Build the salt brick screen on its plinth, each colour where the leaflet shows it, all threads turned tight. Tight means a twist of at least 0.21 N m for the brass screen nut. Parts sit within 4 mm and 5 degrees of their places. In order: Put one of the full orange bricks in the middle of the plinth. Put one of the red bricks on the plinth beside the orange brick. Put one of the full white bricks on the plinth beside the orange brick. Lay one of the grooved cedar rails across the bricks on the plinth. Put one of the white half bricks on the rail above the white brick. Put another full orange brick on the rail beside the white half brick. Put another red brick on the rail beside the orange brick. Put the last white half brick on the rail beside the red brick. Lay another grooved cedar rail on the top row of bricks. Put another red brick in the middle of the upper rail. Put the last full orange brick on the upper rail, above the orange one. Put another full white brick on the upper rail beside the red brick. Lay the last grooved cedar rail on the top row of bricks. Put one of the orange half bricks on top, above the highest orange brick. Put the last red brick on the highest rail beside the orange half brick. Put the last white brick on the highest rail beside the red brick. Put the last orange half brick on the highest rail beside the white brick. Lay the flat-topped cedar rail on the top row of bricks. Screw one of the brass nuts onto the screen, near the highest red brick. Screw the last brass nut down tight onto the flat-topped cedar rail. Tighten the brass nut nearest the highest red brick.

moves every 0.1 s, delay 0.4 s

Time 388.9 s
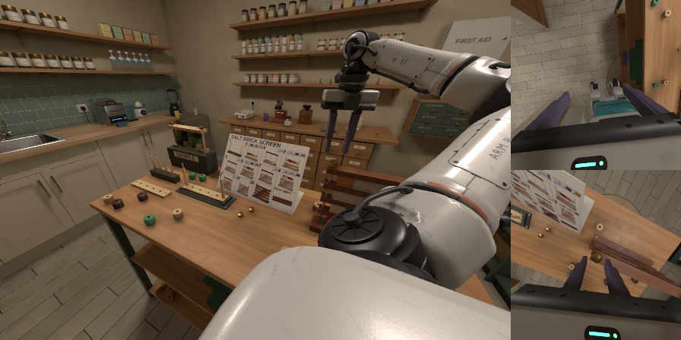C527 R560548374500600499600500496042e591506311 L423507241500600500545500589128e447466175 E437529

R500501501500467500500
R499500500500468500500
R499501500500468500500e501501500
R500501501500468500500e500496497
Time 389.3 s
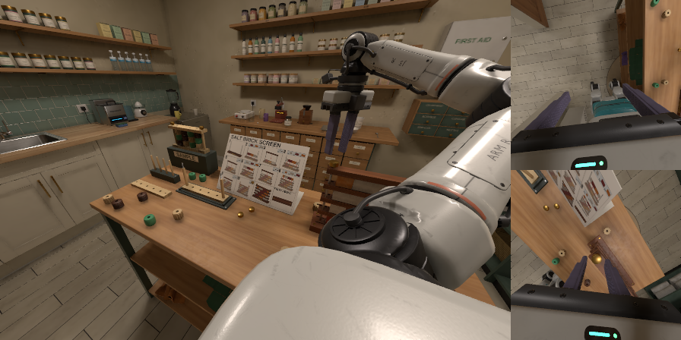C527 R560548374500600499590500543042e591506311 L423507241500600500545500589128e447466175 E437529

R500501500500468500500
R500501500500467500500
R499501501500467500500e499498499
R499501501500468500500
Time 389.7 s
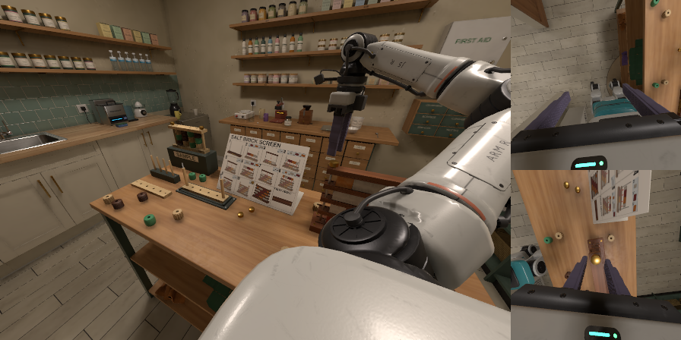C527 R560549374500600499559501581042e591506311 L423507241500600500545500589128e446466174 E437529

R500501500500468500500e500501500
R500501500500467500500e499497498
R500501500500468500500
R499501500500468500500
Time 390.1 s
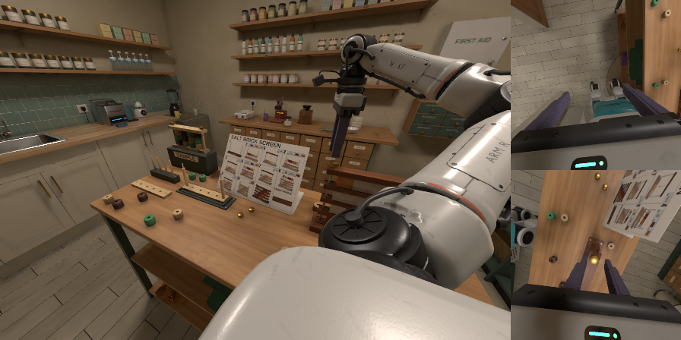C527 R559549375500600499508501600042e591506312 L423507241500600500545500589128e447466175 E437529

R499501501500467500500e500500501
R500501501500467500500e499494498
R500501500500468500500
R499501500500468500500
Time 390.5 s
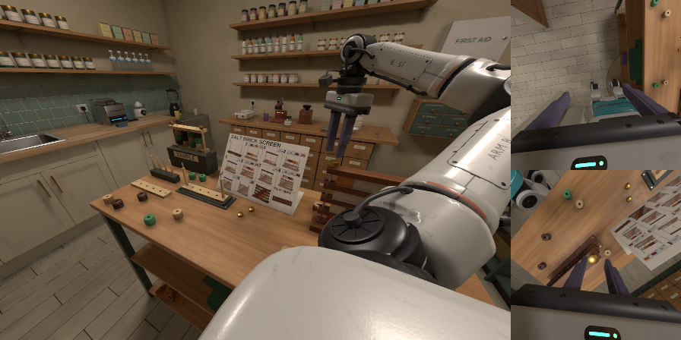C527 R559549375500600500466500594042e592507312 L423507241500600500545500589128e447466175 E437529

R499501501500470500500e499498499
R500501501500475500500
R500500500500479500500
R499501500500479500500
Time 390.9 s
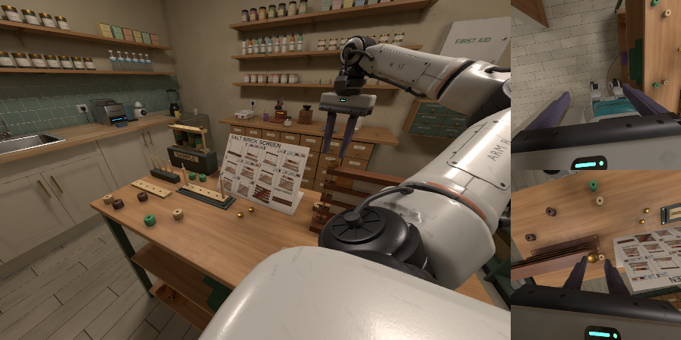C527 R559550375500600500425500566042e592508312 L423508241500600500545500589128e447467175 E437529

R500501500500484500500
R500500500500493500500
R500500500
hold
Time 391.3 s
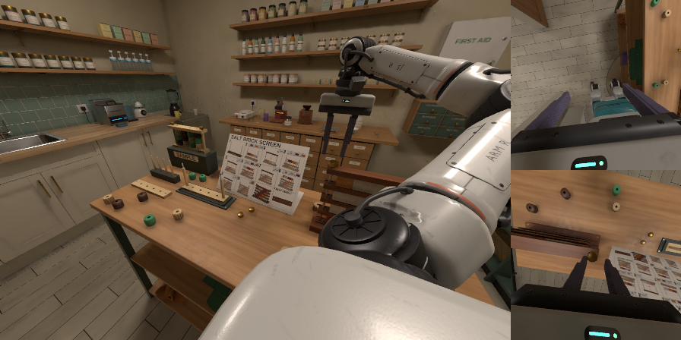C527 R559550375500600500406500534042e592508312 L423507241500600500545500589128e447466175 E437529

hold
hold
B499500500
B494500500
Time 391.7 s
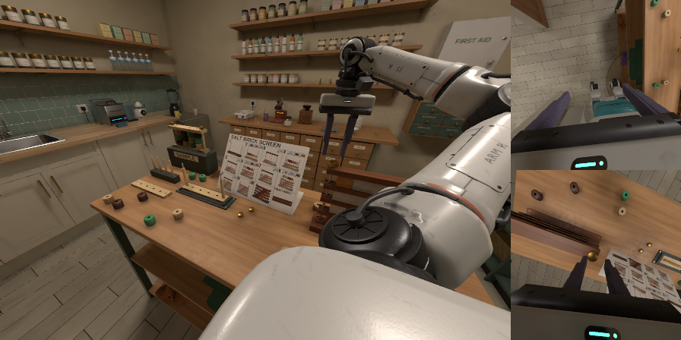C527 R559551375500600500403500524042e592508313 L423507241500600500545500589128e447466175 E437529

B485500500
B474500500
B464500500
B455500500
B447500501
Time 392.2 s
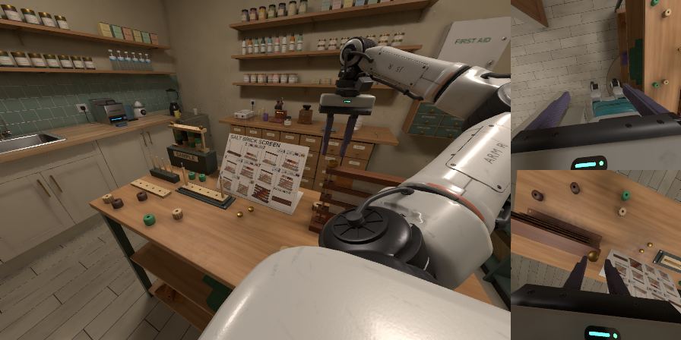C527 R559551375500600500403500524042e593508312 L423508241500600500545500589128e447466174 E437529

B441500501
B437500501
B434500500
B433500500
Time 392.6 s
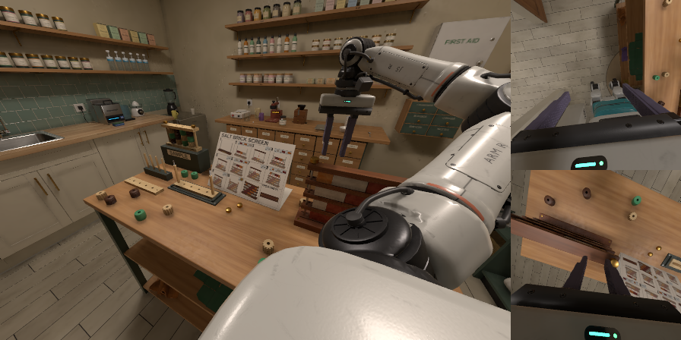C527 R559551375500600500403500524042e592508312 L423507241500600500545500589128e447466174 E437529

B434500500
B437500501
B442500501
B448500500
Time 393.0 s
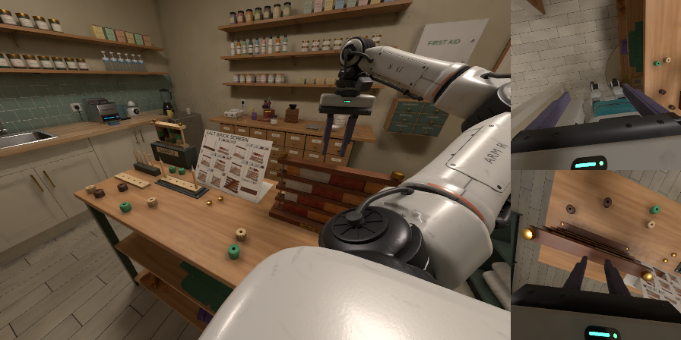C527 R559551375500600500403500524042e592508313 L423507241500600500545500589128e446466175 E437529

B455500500
B464500500
B474500500
B484500500
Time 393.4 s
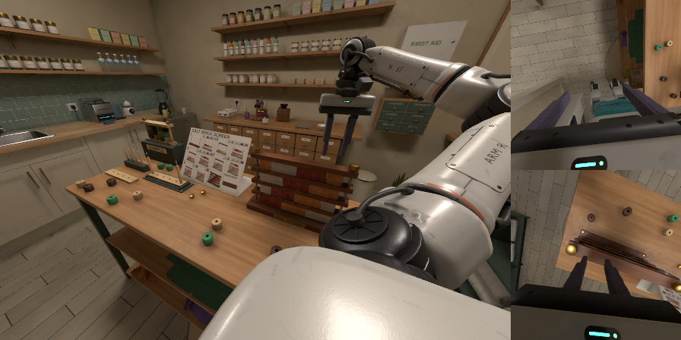C527 R559551375499600500403499524042e592509313 L423507241500600500545500589128e446467175 E437529

hold
hold
hold
hold
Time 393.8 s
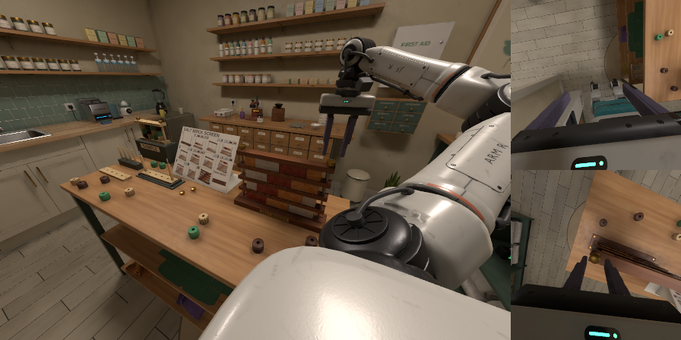C527 R559551375499600500403499524042e592509313 L423507241500600500545500589128e446466175 E437529

hold
hold
hold
R500502500
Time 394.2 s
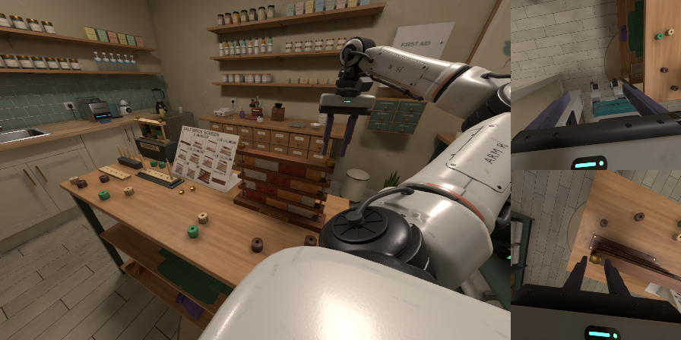C527 R559551375500600500403500524042e592508313 L423507241500600500545500589128e446466175 E437529

R499509500
R499517501
R499520501
R499518500
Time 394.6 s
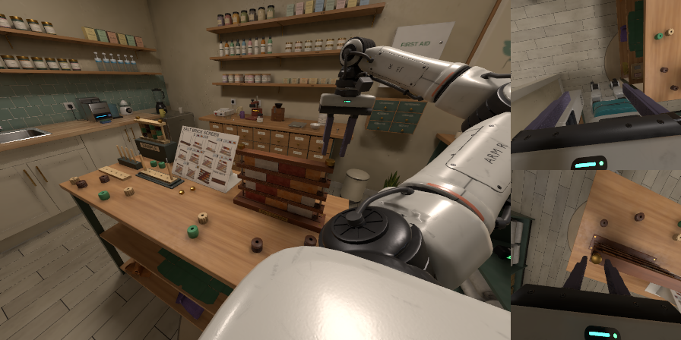C527 R559551375500600500403500524042e592509313 L423507241500600500545500589128e447466175 E437529

R500510500
R500503500
hold
R500500500500499500460
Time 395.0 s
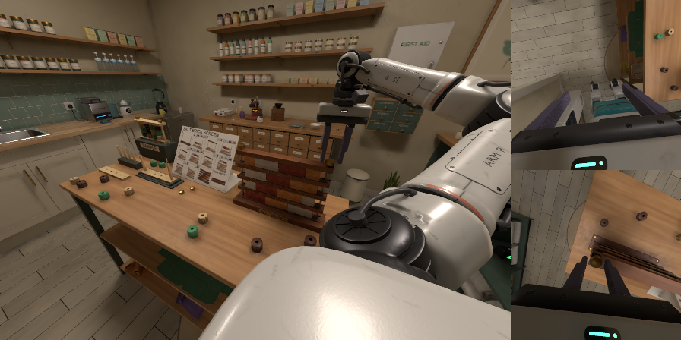C527 R558559375500600500403500524042e594511312 L423507241500600500545500589128e447466175 E437529

R500500500500499500460
R500500500500500500460
R500500500500500500470
hold
hold
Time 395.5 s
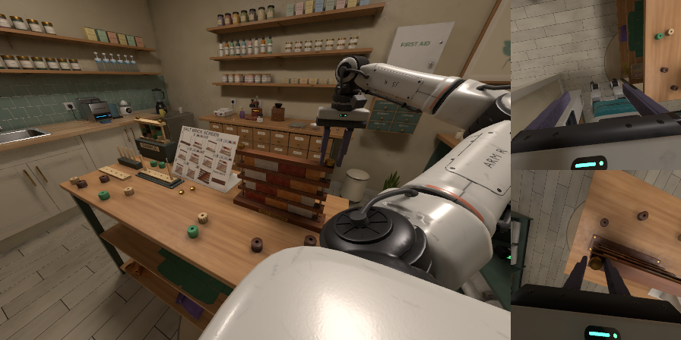C527 R558559375499600500403500523030e594512312 L423507241500600500545500589128e447466175 E437529

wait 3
R501500500500522500500
R501500500500543500500
R501500500500551500500
R501500500500552500500
R501500500500552500500
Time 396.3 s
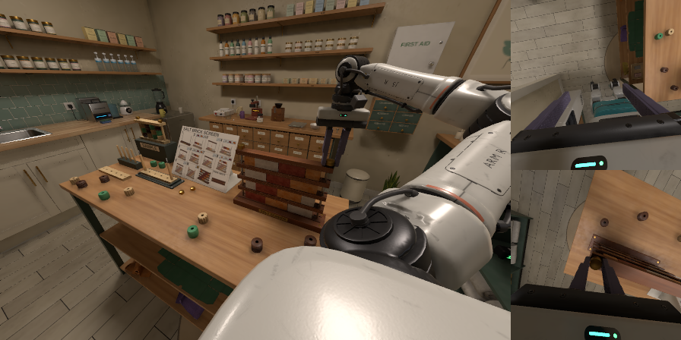C527 R558560375499600500406500535029e594511312 L423507241500600500545500589128e447466175 E437529

R501500500500552500500
R500500500500552500500
R500500500500553500500
R500500500500553500500e497495499
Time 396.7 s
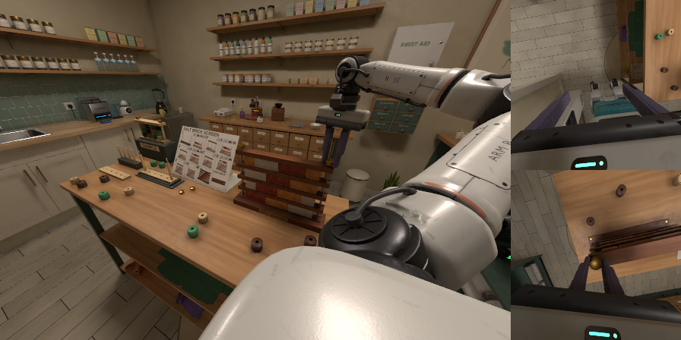C527 R558560375500600500448500585029e592504309 L423507241500600500545500589128e447466175 E437529

R500499500501552500500e503504500
R500500500500551500500e501502500
R500500500500552500500e500500500
R500500500500552500500e499498499
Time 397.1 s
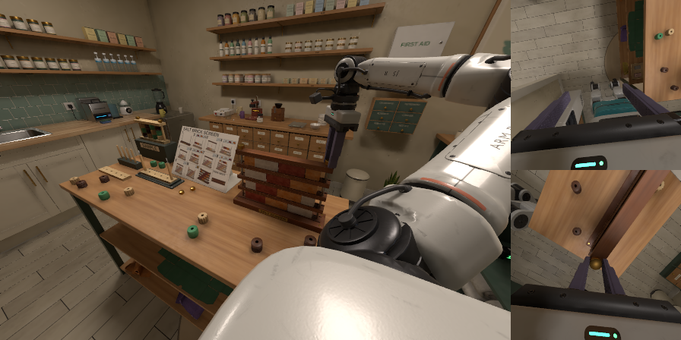C527 R559560375501600499532500595030e589499308 L423507241500600500545500589128e447466175 E437529

R500500501501552500500e500499499
R501500500501552500500e499498499
R500500500500552500500e500499500
R501500500500553500500e499498500
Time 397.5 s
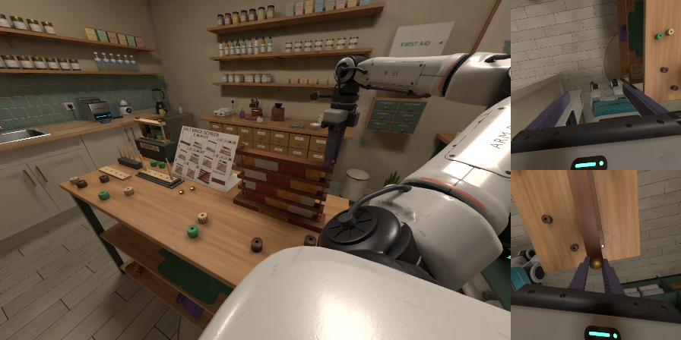C527 R558560375500600499584500554030e589500308 L423507241500600500545500589128e447466175 E437529

R501500500500552500500e501502501
R501500500500552500500e499499500
R501500500500552500500e500500501
R500500500500552500500e498497500
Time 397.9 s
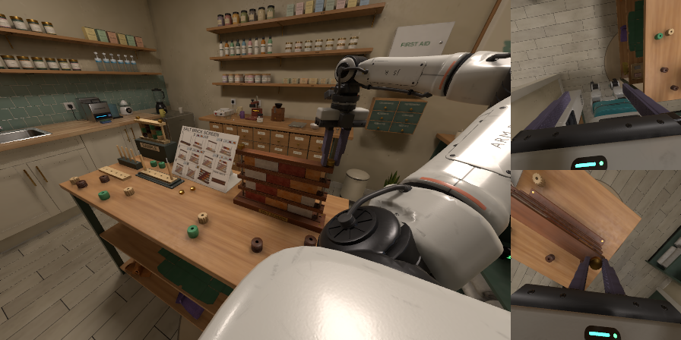C527 R558560375500600499598500480030e589499308 L423508241500600500545500589128e447467175 E437529

R500500500500552500500e499499500
R501500500500552500500e500501500
R500500500499553500500e501502501
R500500500500553500500
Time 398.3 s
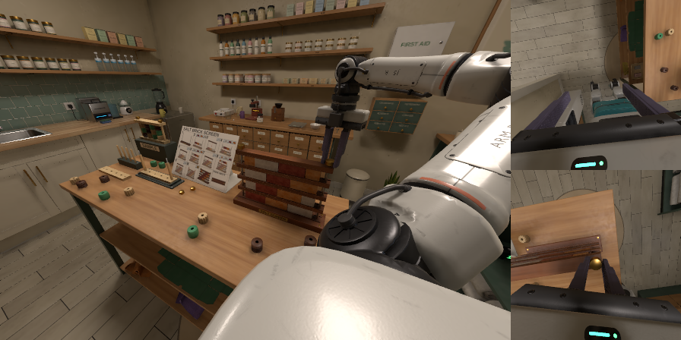C527 R558560375500600499557500418030e589499308 L423508241500600500545500589128e447467175 E437529

R500500500500548500500e494489496
R500500500499530500500
R499500501500512500500
hold
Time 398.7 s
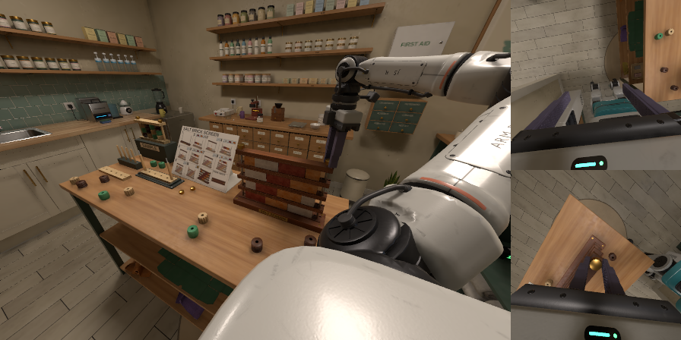C527 R558560375499600499473499404030e589498307 L423507241500600500545500589128e446466175 E437529

hold
hold
hold
R500500500500500500511
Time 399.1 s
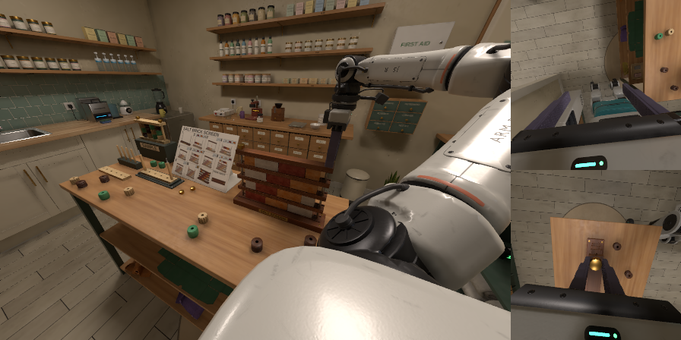C527 R558559375500600499449499414029e588496307 L423507241500600500545500589128e447466175 E437529

hold
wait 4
R500500500500490500500
R500500500500471500500
R500500500500457500500
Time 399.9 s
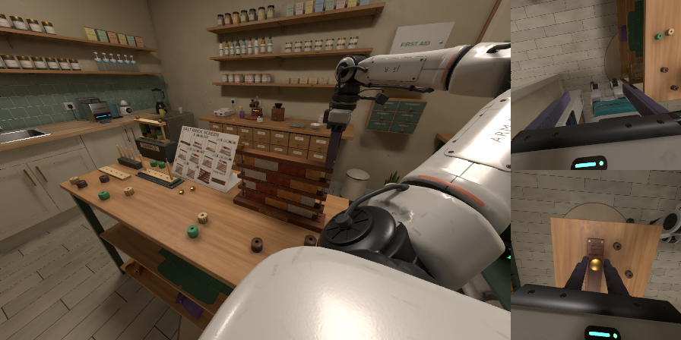C527 R558559375500600499449499414040e588496307 L423507241500600500545500589128e447466175 E437529

R500500500500453500500e508517506
R500500500500453500500
R500500500500453500500
R500500500500453500500
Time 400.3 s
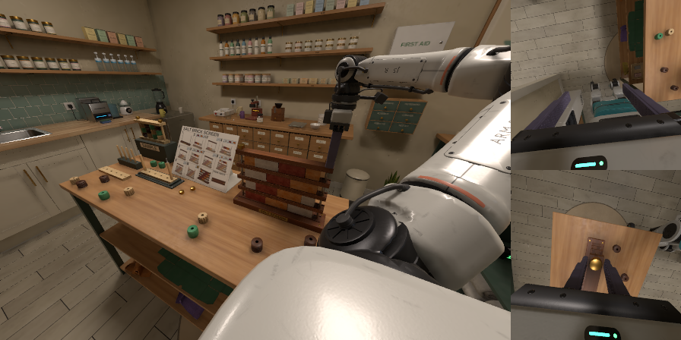C527 R558559375500600499475499403040e589499308 L423507241500600500545500589128e447466175 E437529

R500500500500453500500
R500501500500453500500e505516506
R500500500500453500500
R500500501500463500500
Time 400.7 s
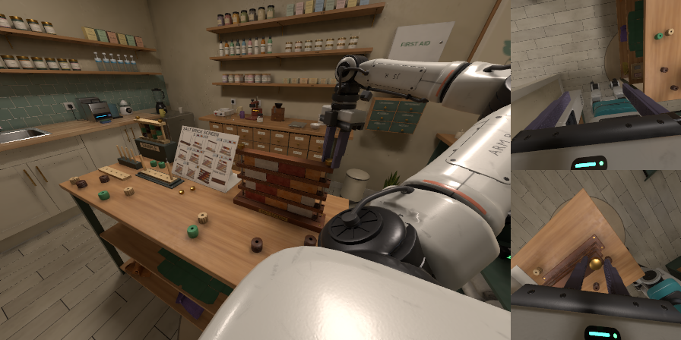C527 R558559375500600499545499410040e592506310 L423507241500600500545500589128e447466175 E437529

R500500500500482500500
hold
hold
R500500500500500500460
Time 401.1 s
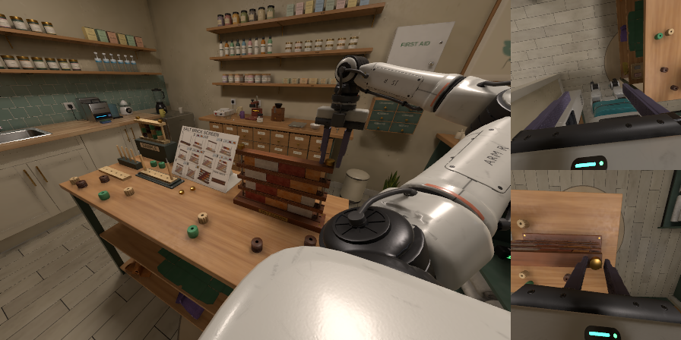C527 R558559375500600499592500460040e593511312 L423507241500600500545500589128e446466175 E437529

hold
hold
hold
hold
hold
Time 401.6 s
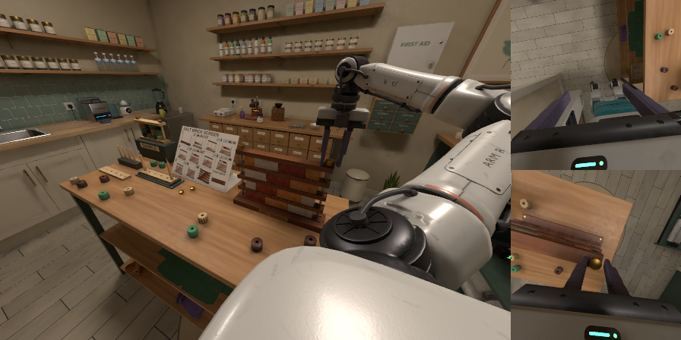C527 R558559375500600499595500468040e593511312 L423507241500600500545500589128e447466175 E437529

R501500500500512499500
R501500500500531499500
R501500500500545500500
R501500500500550500500e497489495
R501500500500550500500
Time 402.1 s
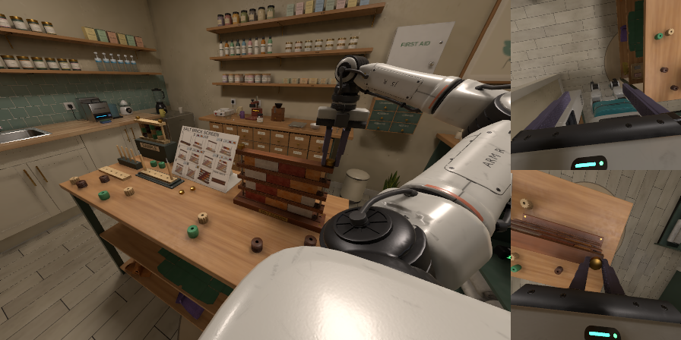C527 R558559375500600499593500462029e593511312 L423507241500600500545500589128e447466175 E437529

R500500500500550500500
R500500500500550500500
R500500500500550500500e494485495
R500500500500539500500
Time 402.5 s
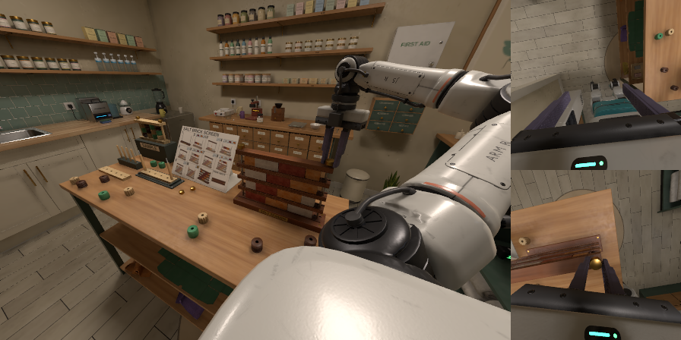C527 R558559375500600499547499412030e592506310 L423507241500600500545500589128e447466175 E437529

R500500500500520500500
hold
hold
hold
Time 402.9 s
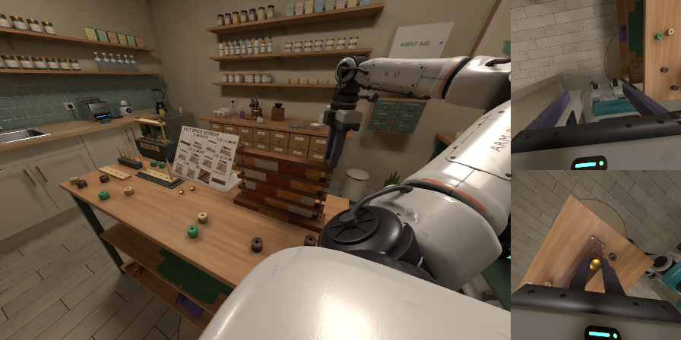C527 R558560375500600499481499402030e590500308 L423507241500600500545500589128e447466175 E437529

hold
hold
R499500501
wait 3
R499500501500506500500
R499500501500511500500
R500500501500508500500
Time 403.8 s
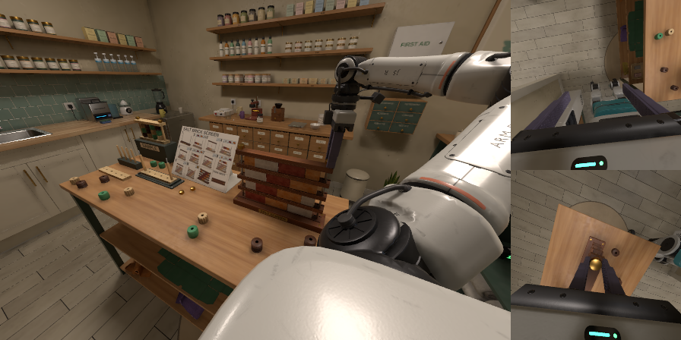C527 R558560375500600499476499403029e589499308 L423507241500600500545500589128e446466175 E437529

R500500501500503500500
hold
hold
R500500501500506500500
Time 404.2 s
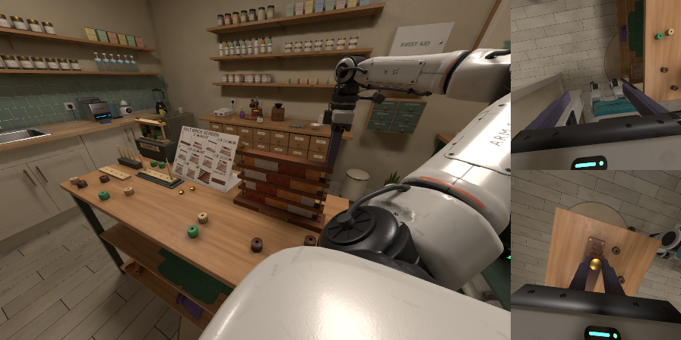C527 R558560375500600499467499406029e589498307 L423507241500600500545500589128e447466175 E437529

R500500501500511500500
R500500500500509500500
hold
hold
hold
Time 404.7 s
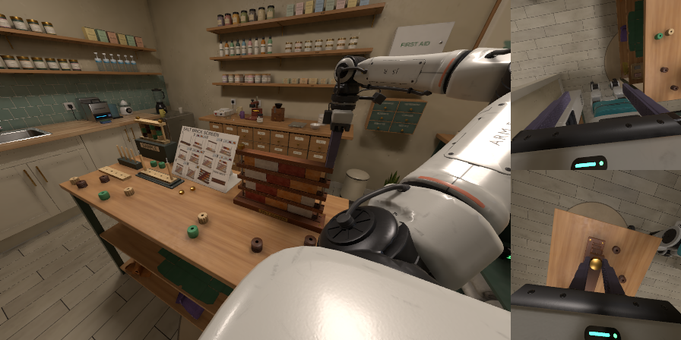C527 R558560375500600499461499408029e588497307 L423507241500600500545500589128e447466175 E437529

R500500500500506500500
R500500500500511500500
R500500500500509500500
hold
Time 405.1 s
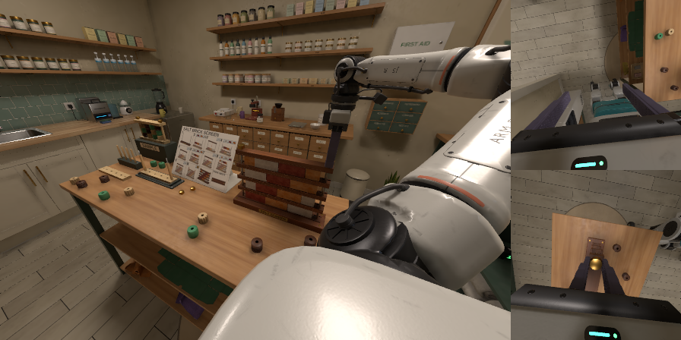C527 R558560375500600499456499410029e588497307 L423507241500600500545500589128e447466175 E437529

hold
R500500500500501500513
hold
hold
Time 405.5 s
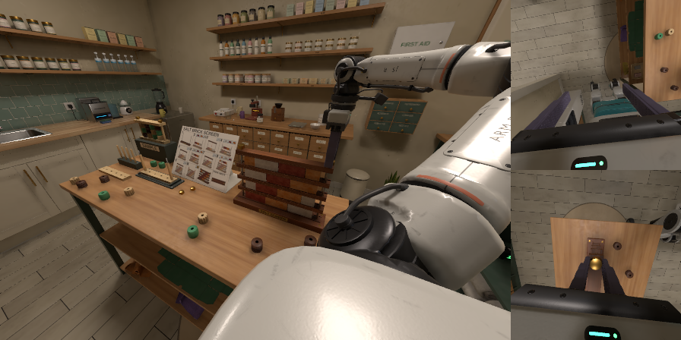C527 R558560375500600499448499415029e587496307 L423507241500600500545500589128e447466175 E437529

hold
R500498500500500500518
R500487500e499500501
R500473499
R497462493
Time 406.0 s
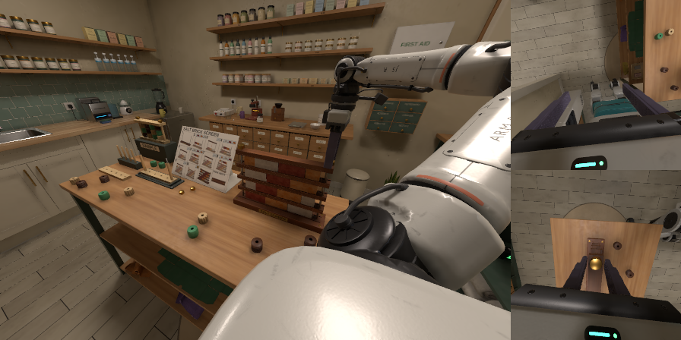C527 R558560375500600499448499415042e587495307 L423507241500600500545500589128e447466175 E437529

R492457485
R485464472e500491484
R480476460e510502482
R478484455e515511485
